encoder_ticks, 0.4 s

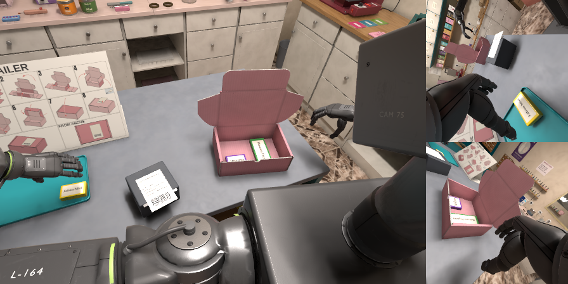R joints 57 79 -59 125 83 -45 2, 463 -229 154, 13 12 -98, 72 67 17, 58, tips 13 4 105, 17 74 105, 4 74 105, -11 75 103, -23 76 92. L joints 67 99 -83 82 140 -67 -121, 384 545 107, 37 6 -93, -16 99 0, 81, tips 12 9 104, 18 -87 105, 3 -87 105, -10 -88 102, -24 -87 86. Torso joints 736. Base. Camera -29 213 685, 65 -12 -75, -13 -99 5
2702,2945,1372,3467,2993,1535,2067,58,13,4,105,17,74,105,4,74,105,-11,75,103,-23,76,92,2814,3175,1106,2979,3639,1282,672,81,12,9,104,18,-87,105,3,-87,105,-10,-88,102,-24,-87,86,736,0,0,2048

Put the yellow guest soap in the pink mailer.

2702,2945,1372,3467,2992,1535,2067,57,13,4,104,17,74,105,4,74,105,-11,75,103,-23,76,92,2798,3157,1075,2962,3659,1312,636,81,12,9,104,17,-87,105,3,-87,105,-10,-88,102,-24,-88,86,736,0,0,2048
